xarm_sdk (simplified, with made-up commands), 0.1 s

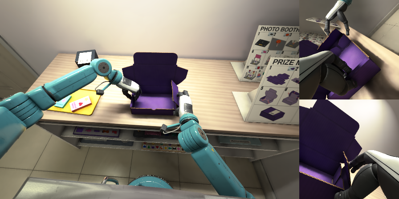R 481 -98 80, 55 13 -83, 83 -20 52, 66, tips 15 6 125, 21 88 125, 4 87 125. L 522 119 51, 7 -1 -100, -5 100 -1, 3, tips 15 -36 123, 22 -53 125, 3 -54 124. Base. Head 5 54. Camera 151 5 564, 58 5 -81, 8 -100 0
right.set_servo_cartesian([481.1, -97.8, 80.3, 147.7, -12.4, 84.2])
right.set_gripper_position(586)
right.move_thumb(15.2, 6.2, 124.7)
right.move_index(21.2, 87.7, 125.4)
right.move_middle(4.3, 87.0, 125.2)
left.set_servo_cartesian([521.6, 118.8, 50.9, -179.2, 4.1, -177.3])
left.set_gripper_position(26)
left.move_thumb(15.4, -35.6, 123.4)
left.move_index(21.8, -53.2, 124.7)
left.move_middle(2.8, -54.0, 124.1)
base.move(0.0, 0.0, 0.0)
head.move(4.5, 54.3)

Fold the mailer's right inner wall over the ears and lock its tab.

right.set_servo_cartesian([481.1, -93.7, 76.0, 142.4, -9.2, 89.9])
right.set_gripper_position(588)
right.move_thumb(15.3, 6.2, 124.7)
right.move_index(20.6, 87.2, 125.5)
right.move_middle(3.7, 87.1, 125.1)
left.set_servo_cartesian([519.4, 120.7, 41.9, -179.7, 3.6, -177.6])
left.set_gripper_position(0)
left.move_thumb(19.7, -71.5, 104.5)
left.move_index(18.5, -29.4, 111.7)
left.move_middle(4.4, -43.7, 119.0)
head.move(4.5, 54.4)
